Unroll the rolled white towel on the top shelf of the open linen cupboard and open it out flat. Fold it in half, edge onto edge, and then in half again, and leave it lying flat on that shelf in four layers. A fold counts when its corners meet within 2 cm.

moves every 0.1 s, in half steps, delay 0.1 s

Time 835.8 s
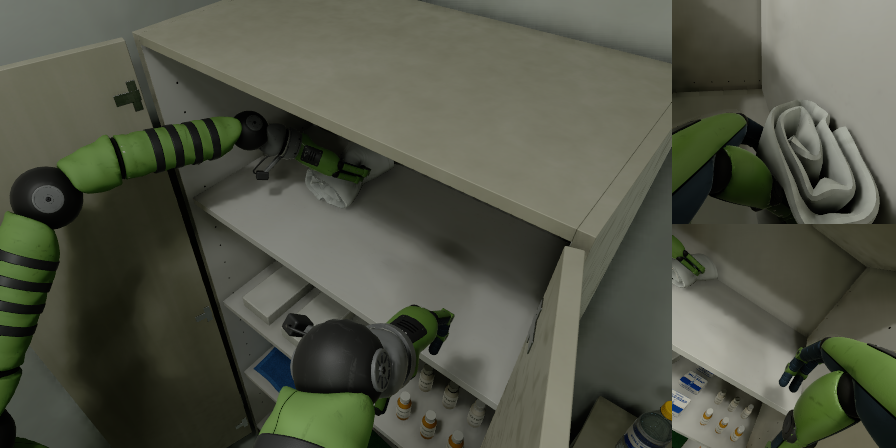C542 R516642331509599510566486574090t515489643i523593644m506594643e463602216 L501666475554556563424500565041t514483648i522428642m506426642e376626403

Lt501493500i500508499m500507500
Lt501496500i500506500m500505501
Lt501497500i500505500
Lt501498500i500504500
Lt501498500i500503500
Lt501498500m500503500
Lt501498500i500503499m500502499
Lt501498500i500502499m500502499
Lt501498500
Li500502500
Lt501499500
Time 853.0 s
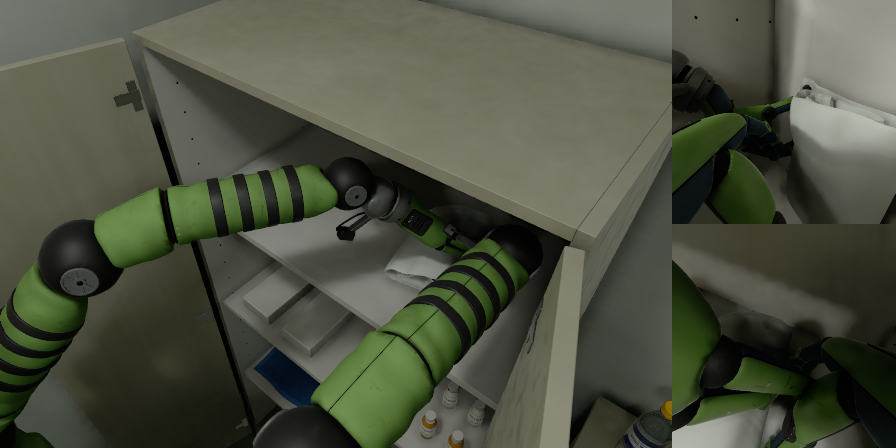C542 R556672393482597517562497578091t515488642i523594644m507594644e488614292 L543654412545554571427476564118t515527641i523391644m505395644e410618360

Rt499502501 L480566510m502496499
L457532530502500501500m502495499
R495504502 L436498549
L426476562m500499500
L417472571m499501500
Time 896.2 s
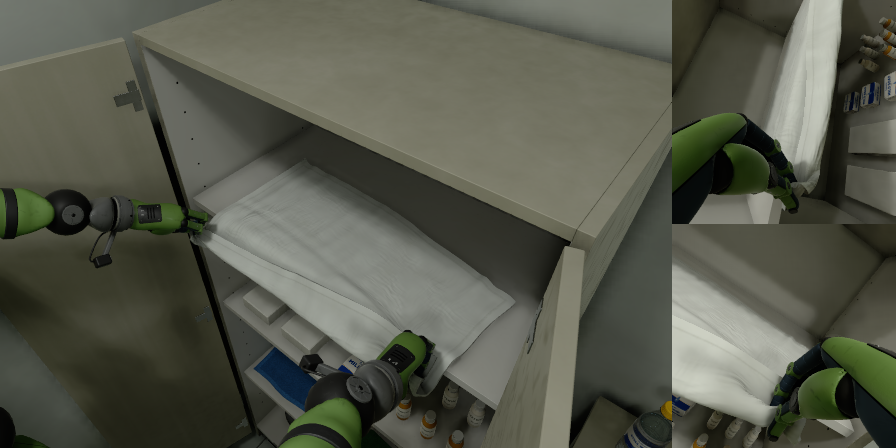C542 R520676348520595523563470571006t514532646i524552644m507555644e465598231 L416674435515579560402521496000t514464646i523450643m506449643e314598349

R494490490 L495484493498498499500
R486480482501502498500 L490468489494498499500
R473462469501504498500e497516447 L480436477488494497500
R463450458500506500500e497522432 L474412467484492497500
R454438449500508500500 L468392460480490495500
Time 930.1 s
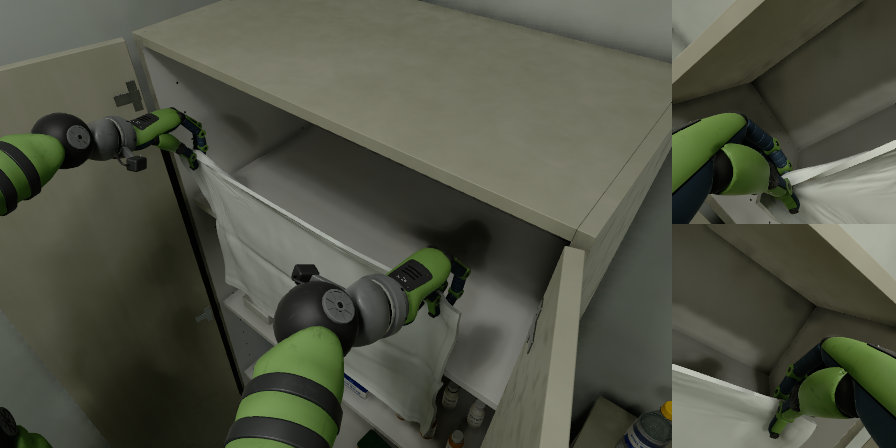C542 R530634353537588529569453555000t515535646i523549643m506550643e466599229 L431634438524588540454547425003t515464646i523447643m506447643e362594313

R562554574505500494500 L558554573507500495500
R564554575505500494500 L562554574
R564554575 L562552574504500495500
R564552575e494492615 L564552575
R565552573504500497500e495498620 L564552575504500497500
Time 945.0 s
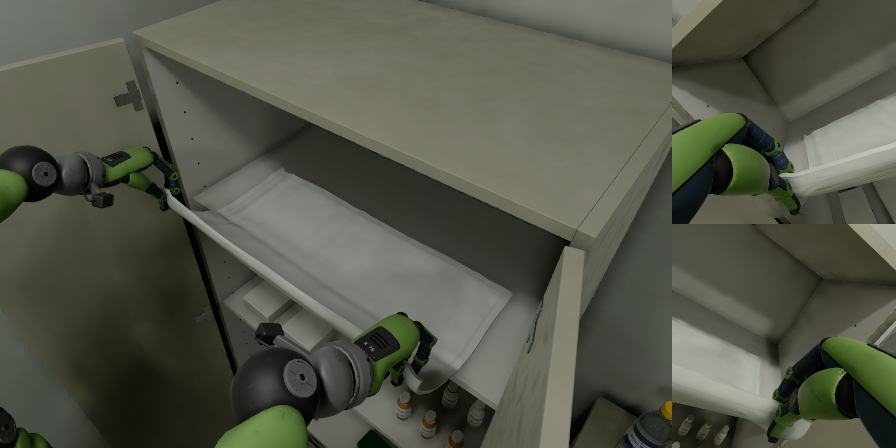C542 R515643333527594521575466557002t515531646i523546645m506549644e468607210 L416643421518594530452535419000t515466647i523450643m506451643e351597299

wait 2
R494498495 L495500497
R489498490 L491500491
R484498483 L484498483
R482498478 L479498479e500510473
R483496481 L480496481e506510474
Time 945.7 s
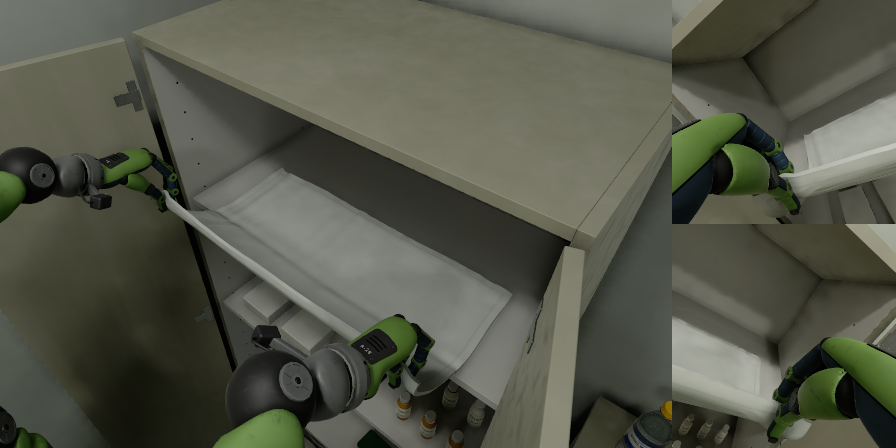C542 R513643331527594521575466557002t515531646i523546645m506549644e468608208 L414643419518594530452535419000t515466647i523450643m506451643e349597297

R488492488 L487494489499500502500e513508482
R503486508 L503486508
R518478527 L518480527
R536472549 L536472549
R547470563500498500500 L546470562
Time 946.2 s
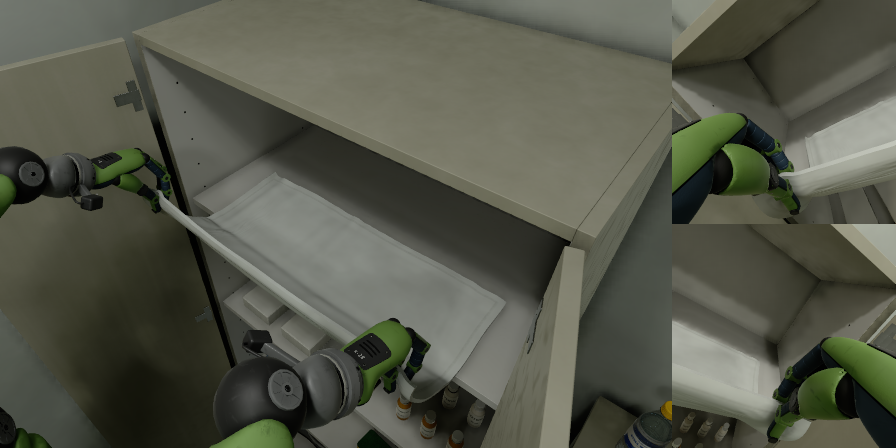C542 R513641331527594521575466557002t515531646i523546645m506549644e468607211 L415640419517594529452534419000t515466647i523450643m506451643e354597298

R554470568 L551470569
R552474567500496500500 L549476568501502498500
R541480553 L540482555
R528488538 L529488541
R515492520 L515492520501502498500
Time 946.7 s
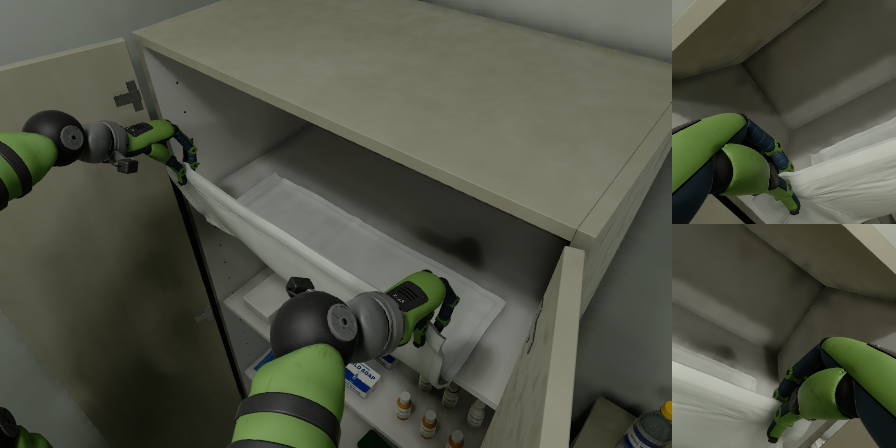C542 R524636345526594521574466558002t515531646i523546645m506549644e467600225 L425636433517594529451534419000t515466647i523450643m506451643e361594312

R505496507
R500496500501500498500
hold
hold
hold
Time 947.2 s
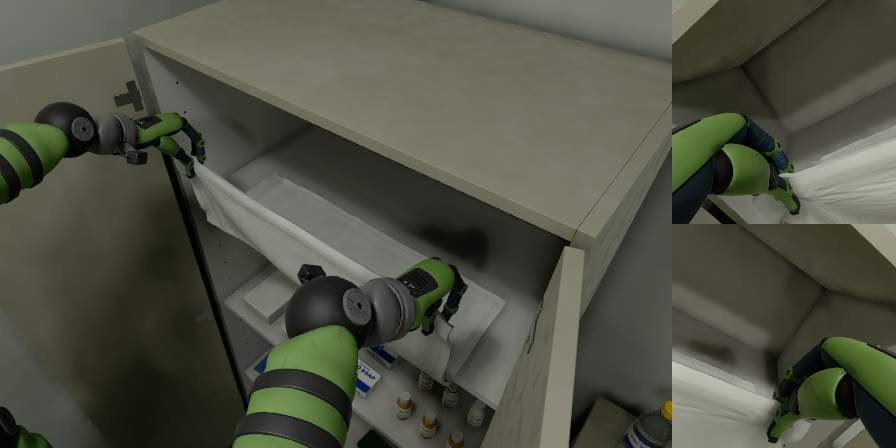C542 R526635346527594521574466558002t515531646i523546645m506549644e467600226 L427635434518594529451534420000t515466647i523450643m506451643e361594313

R496498498
hold
R495498497 L496498498
hold
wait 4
R506500510 L505498509
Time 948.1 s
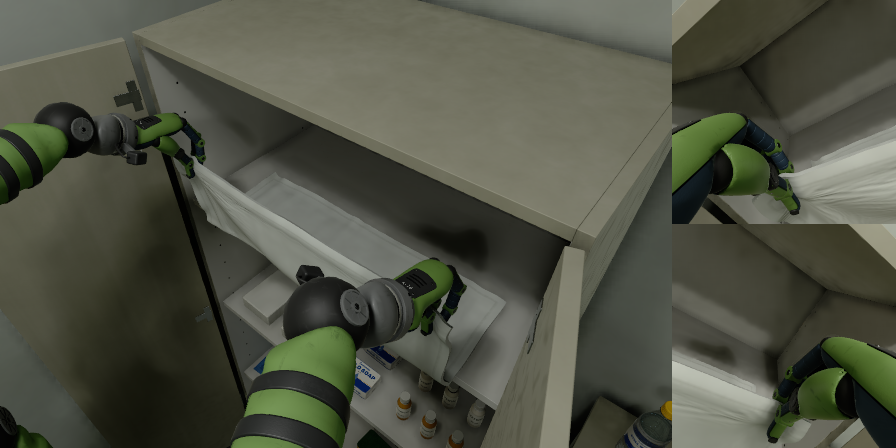C542 R525635346527594521574466558002t515531646i523546645m506549644e467600226 L427635434518594529451534420000t515466647i523450643m506451643e361594313

R516500521 L513500519
R533502542 L527502540
R546506560 L540506555
R556514572 L551514569500500500500
R561524576 L556524573
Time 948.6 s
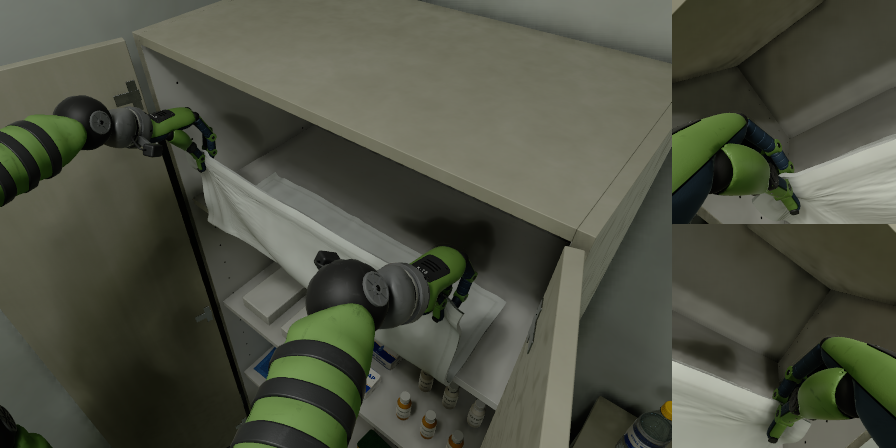C542 R533636355527594521574466558002t515531646i523546645m506549644e466597238 L433636443518594529451534420000t515466647i523450643m506451643e366593322

R560536573500500500500 L556536572
R558544568 L556546567500500500500
R555554562499498502500e500498598 L553556561
R549562555 L548564557497502501500
R543568549499498502500 L541568549
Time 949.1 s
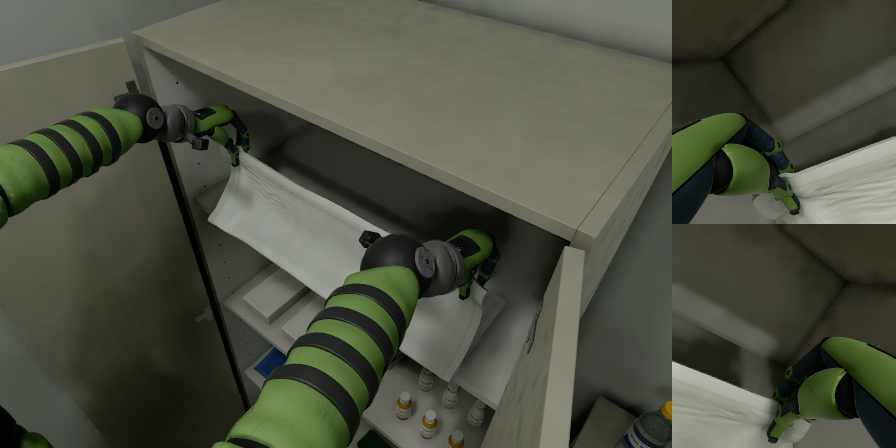C542 R545647370525595520574467559002t515531646i523546645m506549644e466595259 L446646457517594528451533420000t515466647i523450643m506451643e377595338

R535568542499498502500 L535570543497504501500
R529568532499498502500 L528568534497504501500
R524566525499496502500 L523566527
R515562519 L515562519
R511556514 L511556514500502500500
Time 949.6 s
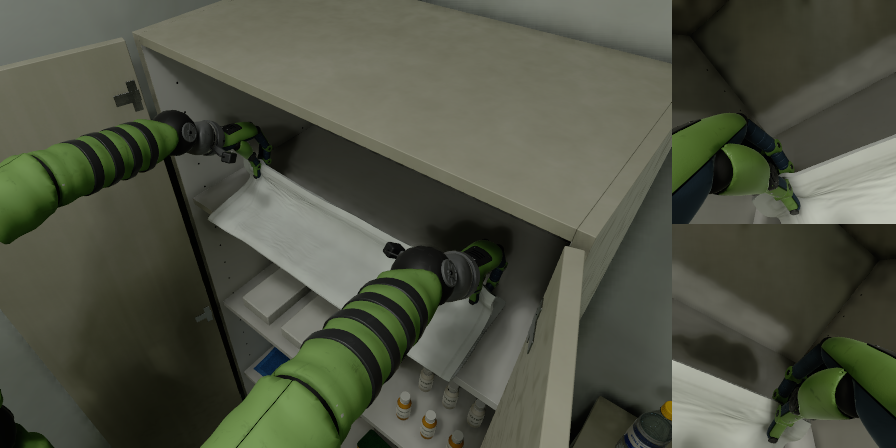C542 R552663378524595520573469561002t515531646i523546645m506549644e468598271 L453662465516595526448531420000t515466647i523450643m506451643e382598349

R507542508500498500500 L507544508
R505530504 L504530506
R502514501
R500506500
R498500499 L496500498500502500500
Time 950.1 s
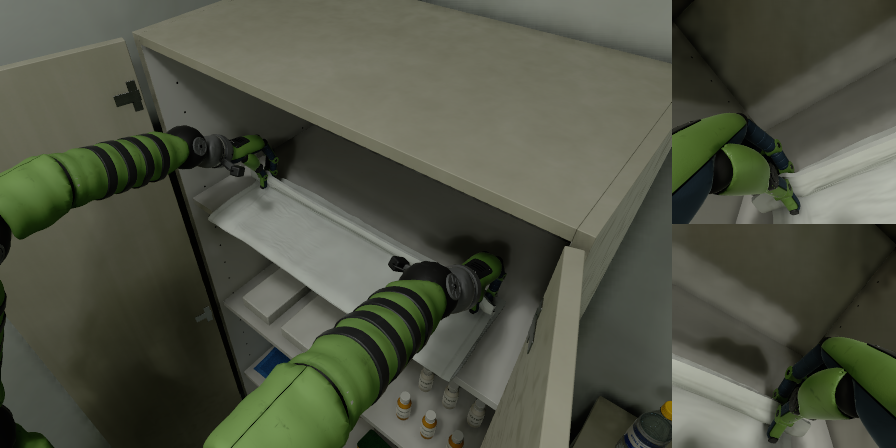C542 R553668379523595520573469562002t515531646i523546645m506549644e469599275 L454667466517595526448531420000t515466647i523450643m506451643e383599352

hold
hold
L498498499
hold
hold
R499498497
L499496497
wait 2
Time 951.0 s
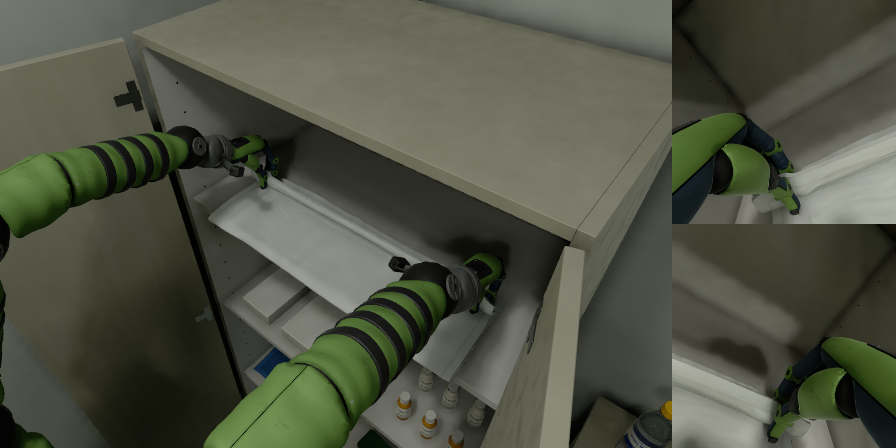C542 R554668379523595520573469562002t515531646i523546645m506549644e469599275 L454667466517595526447531421000t515466647i523450643m506451643e382599353

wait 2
L498498499
R500498500 Li498508497
Rt501512499i498494496m499497498 L500500500t501491499i498506498m499503499
R502498501t501505500i499500498m500500499 L499500502t500500499i499500500m500499500
R502498501t500498500i500507499m500505499 L501500503t500506500i500496501m500495501
R502498501t500498500i500505499m500502499 L501498503
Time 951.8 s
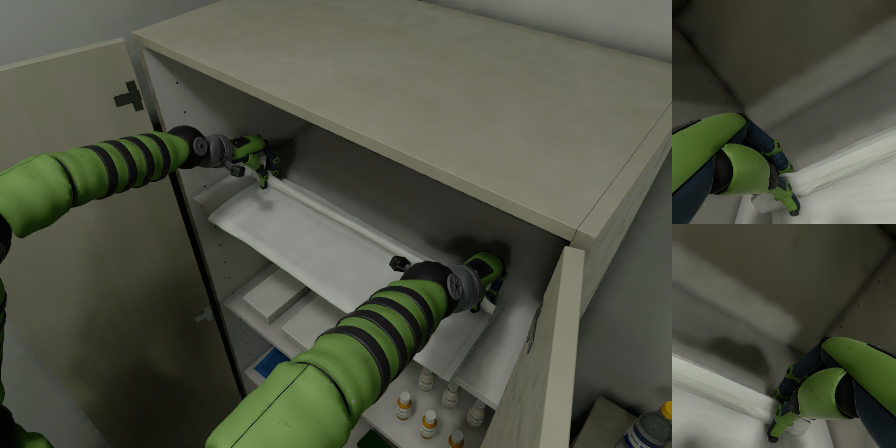C542 R554668379523595520573469562004t515531646i523550644m506551644e469599276 L454668467517595526447531421004t515468646i523449644m506449644e383599353

R501500503t500493500i500508500m500507500 L502498501t500509500i500493500m500493500
R501500503t500496500i500504500m500503500 L502498501t500503500i500498500m500498500
Rt500494500i500506500m500506500 L502500501t500505500i500495500m500495500
R501498503t500497500i500502500m500502500 L502500501t500503500i500498500m500498500
Rt500494500i500505500m500505500 L502500501t500506500i500495500m500495500
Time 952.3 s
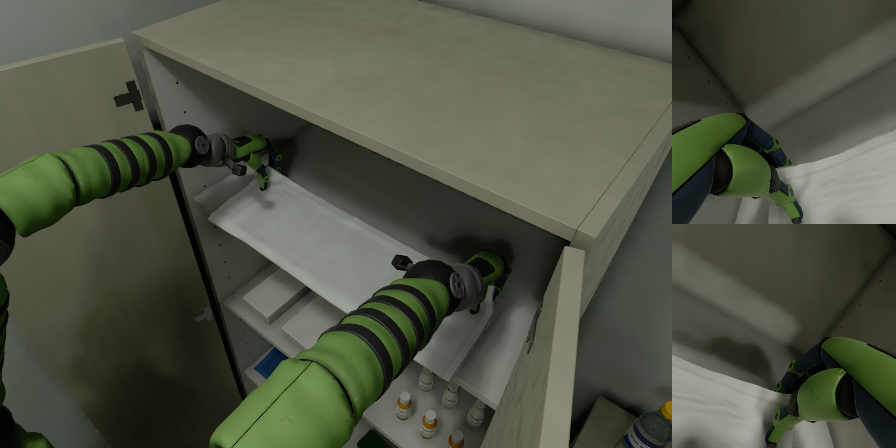C542 R555668380523595520573469561019t515524646i523559643m506559643e470599276 L455668467517595526447531421020t515476646i523442644m506441644e384600354

R501496503t500497500i500502500m500502500 L501496503501500498500t500503500i500498500m500498500
R503490504502500496500t500495500i500504500m500504500 L503490504504500497500t500505500i500496500m500496500
R504480506505500494500 L504480506507500495500
R504468506510500489500 L506468505512500493500
R502458505513500486500t500497500i500502500m500503500 L505458504516500490500t500502500i500498500m500498500
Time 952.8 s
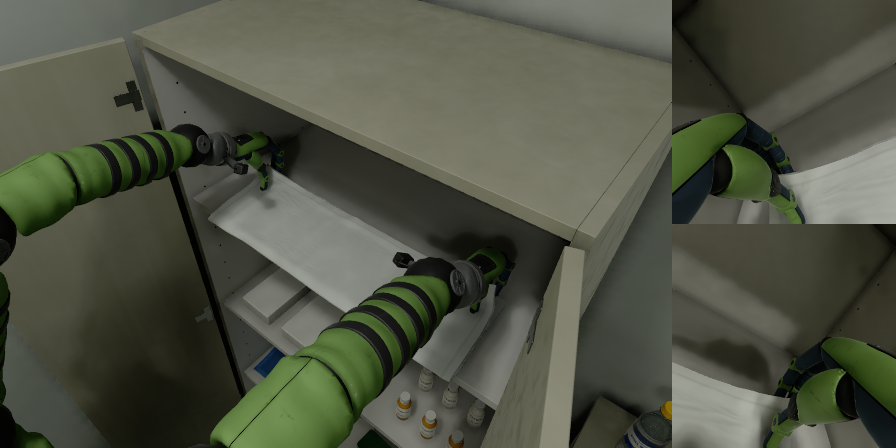C542 R556666382526594522572466561029t515519647i523563643m506563643e469599277 L456665469519594529448534422029t515481647i523437644m506437644e383600354

R497450496511502486500i500502500 L497450496516498490500t500502500i500498500m500498500
R487444485511502487500t500497500i500503500m500503500 L485444486513498491500t500502500i500498500m500498500
R468444465t500496500i500504500m500503500 L470444466t500504500i500496500m500496500
R453450446504504497500 L455450445504496497500t500502500i500498500m500498500
R435464427500504500500t500496500i500503500m500504500 L440466427t500505500i500496500m500496500
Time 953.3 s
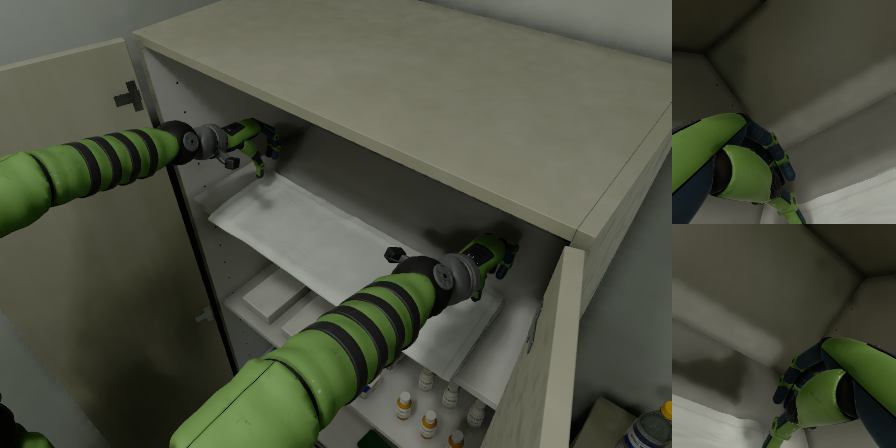C542 R553655378533590528569456557039t514514647i523568644m506568644e461595271 L453655465524590536451544424037t515485647i523433644m506433644e376596347

R425480413499506502500i500503500 L431480413499494502500t500503500m500498500
R419496405496506503500t501497499i500503500m500503500 L424494408496494503500t500504500i500496500m500496500e457484401
R415504404m500502500 L422502404496494503500i500498500m500498500e458490398
R419508405496504503500t500497500i500502500m500502500 L424506405496494503500t500503500i500497500m500497500e456496399
R422508409496504503500 L426506409e457500401
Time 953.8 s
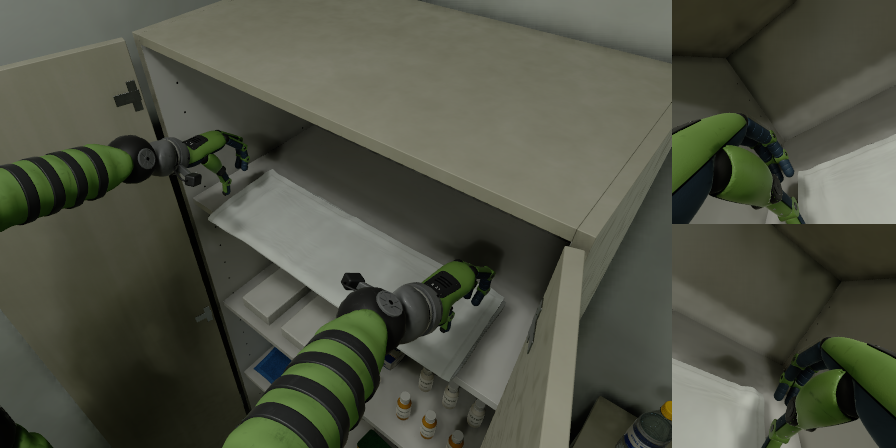C542 R535653357533591526572458555047t515510646i523572644m506572644e465596241 L436653445522591536454542422048t514491646i523428644m506428644e365592327

R435506424i500502500m500502500 L439504424496496503500m500498500e467504417
R449502444497504501500m500501500 L454502444e479504439
R469500467 L472502471
hold
hold
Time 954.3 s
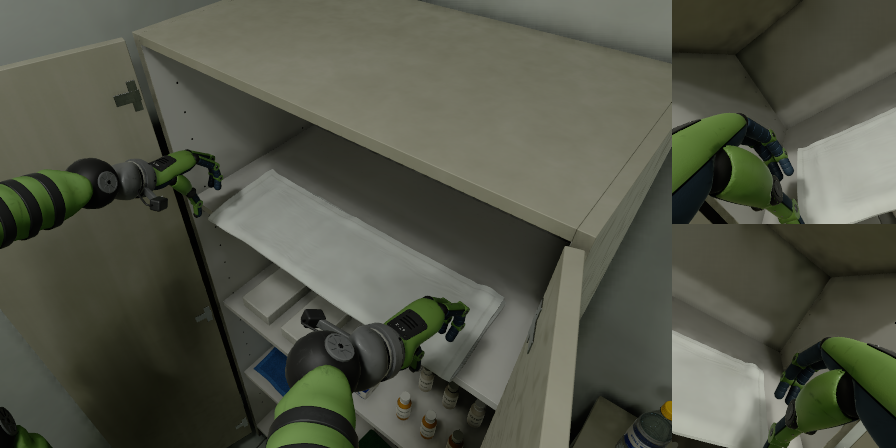C542 R527654348533591524573459554050t515508646i523574644m506573644e478605224 L429654435520591535455541421050t514491646i523427644m506427644e360593315

hold
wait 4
R496500500
hold
hold
hold
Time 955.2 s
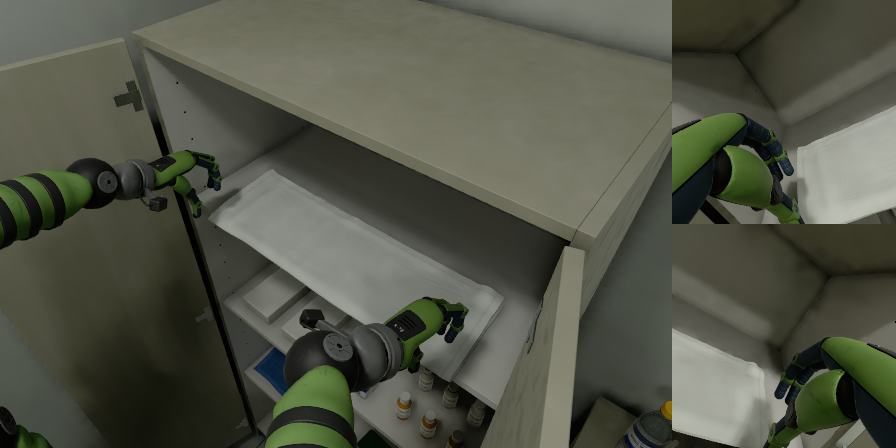C542 R527655348533591524574459554050t515508646i523574644m506573644e477604225 L429654436520591535455540421050t514491646i523427644m506426644e360593315

R496508498504500495500 L497510496506500496500
R494522499507500490500 L497524492512500494500
R487546498513500482500 L499546488519500487500
R485562499518500476500 L501564485527500486500
R488572506519500474500 L505574489528500484500
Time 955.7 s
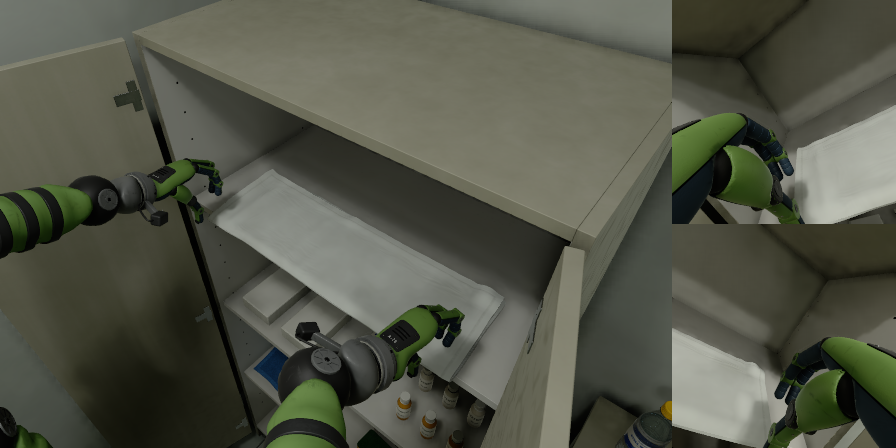C542 R526661348541586529570450551050t515508646i523574644m506573644e477604224 L429660435525586544457550425050t514491646i523427644m506426644e353592318

R494570513518500477500 L511572496524500487500
R504560520511498486500 L515562510516500490500
R511550523 L517552519
R513540519504500497500 L515542519504500497500
R512532512t500499500 L512534512t501501500m500501500
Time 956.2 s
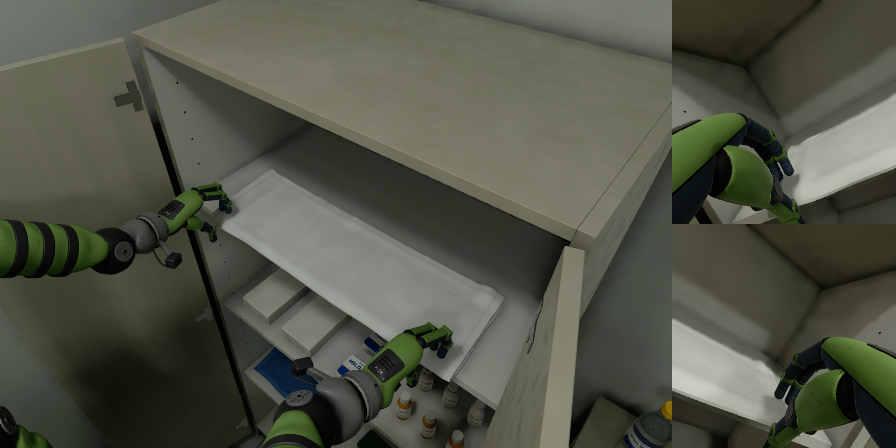C542 R528673352549579537563439547050t515508646i523574644m506573644e468598237 L433673437530579553461561431050t514491646i523427644m506426644e350591334

R506522505t500503501i499498500m500499500 L504522506t501500500
R502512501t500501500i500498500m500498500 L501512503501500498500t500499500i500502500m500503500
R501504498501500498500i500499500m500499500 L498502499503500499500t500499500m500501500
R499498497502500496500t500505500i500497499m500498499 L498498499504500497500t500495501i500505499m500502499
R501496498503500495500t500503500i500496500m500496500 L497496501505500498500t500497500i500504500m500504500
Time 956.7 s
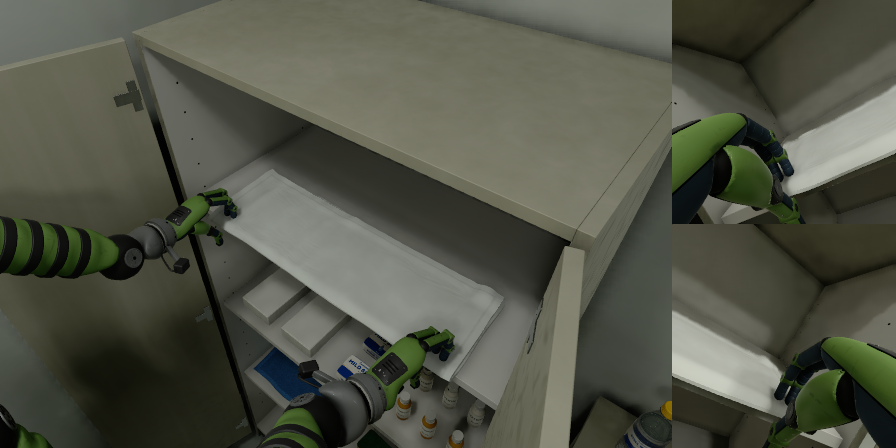C542 R529676353550578537563437546047t515510646i523572643m506572643e464595243 L434676438531578554462563432046t515490647i523429644m506428644e351591338

R501496498503500495500t500504500i500496500m500495500 L497496501504500497500t500497500i500505500m500505500
R501496498504500495500t500503500i500496501 L496496500505500498500t500498499m500505500
R500496496504500495500t500502500i500499500m499500500 L496496500504500495500t500497500i500505500m500505500
R500494496504500495500t500507501i499496499m500498500 L496496500506500496500t500496500
R500494496503500495500t500504500i500495500m500495500 L497494501506500496500t500495500i500505500m500505500e489502514
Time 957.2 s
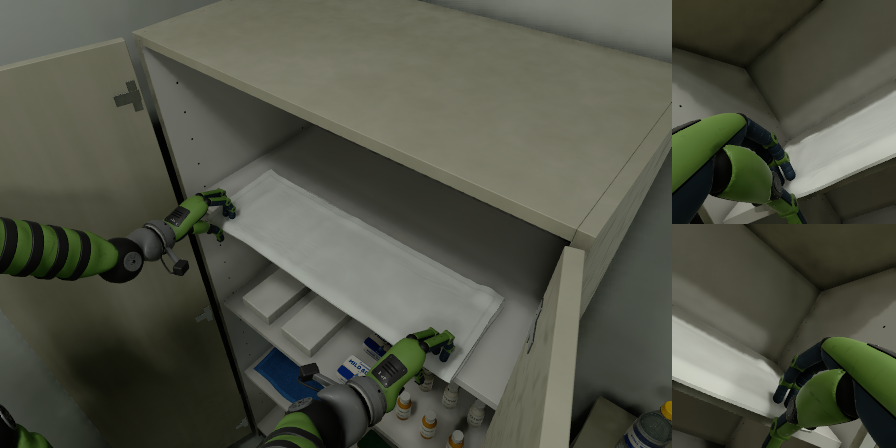C542 R529675353553575539560434544034t515518647i523566643m506568644e464595244 L433675439533575558463566435034t515484647i523436644m506435644e350591340

R501494498503500495500t500504500 L497494501505500498500t500495500e490502511
R501496498503500495500t500503499i500496500m500495500 L497494501505500498500t500495500i500505499m500506499e490502511
R501496498504500495500t500504500i500495500m500495500 L495494502506500496500t500495500e496500509
R502496496504500495500t500505500i500495500m500495500 Lt500495501i499505499m500503499
R502494496504500495500t500505500i500495500m500495500 L496496500504500495500t500489501i499508498m499504499
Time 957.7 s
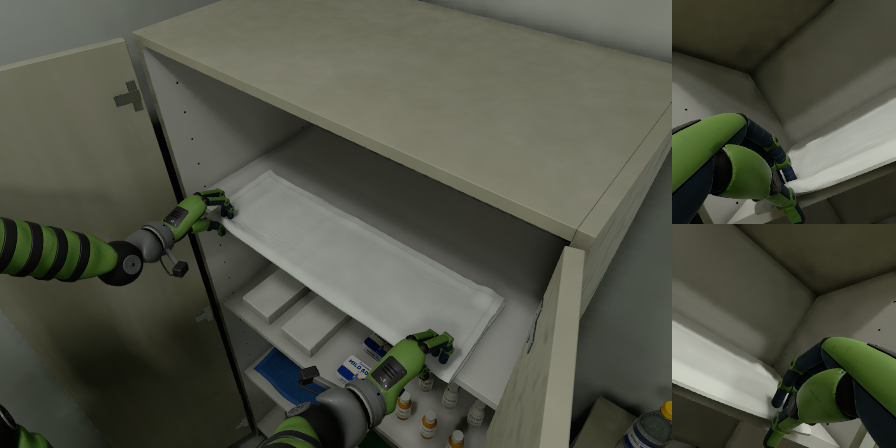C542 R530675353556572541558431543023t515523647i523560644m506561644e463595245 L433674439534572560464569437021t515477647i523441643m507441643e349591342

R502494496504500495500t500504500i500494500m500494500 L497494501504500497500t500485500i499509497m499505498
Rt500504500i500494500m500494500 L497496501505500498500i499508497
R499496497502500496500t500504500i500494500m500494500 L497496501505500498500t501490499i499508498m500504499
Rt500504499i500493499m500494499 Lt501492499i498509498m500504500
R499498497501500498500t500504499i500493499m500493499 Lt501492499i498510497m500505499
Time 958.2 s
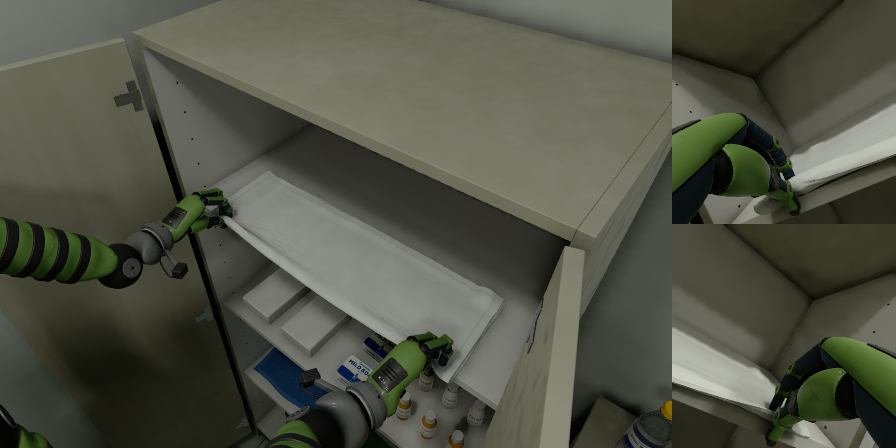C542 R531674353558570542556428541010t515528646i524553645m506553645e463595245 L433673440535570563466572440005t515466647i523446643m506446642e349591343

Rt500505499i499493499m500493499 Lt501491499i498510497m500505499
Rt499501500i499498499m500493499 Lt501490499i499511497m500505499
Rt500504500i498495498m499497498 Lm500505499
Rt500510500i498491496m499495497 Lt501489499m500505499
Rt501516499i497488495m499494496 Li498511496
Rt501517499i497487495 Lt501488499
Rm500493497 Lm500505498
R497502496
hold
L498498499
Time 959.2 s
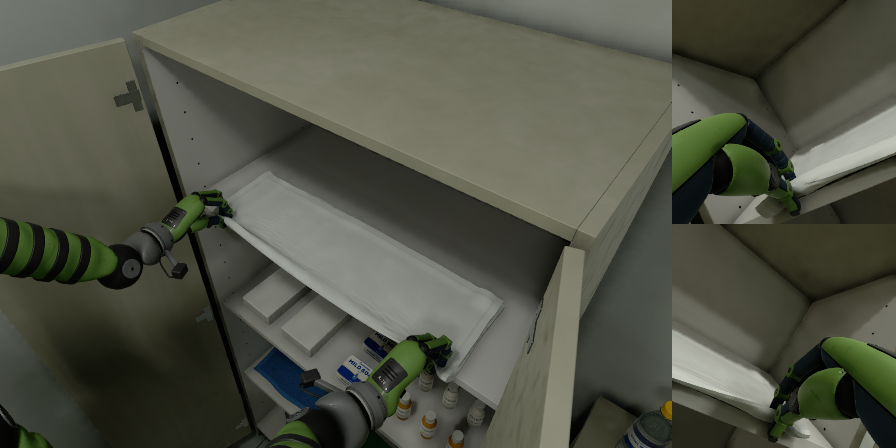C542 R531673353558569543556428541004t515531646i523551645m507550645e463595246 L433673440535569563466572440003t515467647i524448644m506449643e349591343

R498496499498500504500 L498492499497500501500
R502488501496500505500 L499486502494502504500
R505474504491498509500 L502474505488502506500
R508462506489498514500 L506462512484502510500
R514452513486498520500 L510452516479502512500
R519450516482498524500 L514446522475502515500
